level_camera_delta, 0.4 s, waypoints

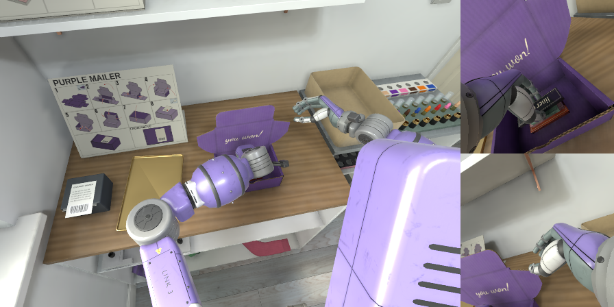R 219 532 530, -84 52 17, 9 -17 98, 26, tips 15 27 125, 21 67 126, 4 68 125, -13 67 121. L 65 693 426, 0 100 0, 20 0 -98, 25, tips 14 -25 125, 21 -66 125, 4 -65 125, -12 -64 122. Base. Camera 1548, 0 82 57, 100 0 0

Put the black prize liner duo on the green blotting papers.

R497502499500500500504t500497500i500502500m500502500r500503500 L499485500500500500502t500502500i500498500m500498500r500498500 B500500500
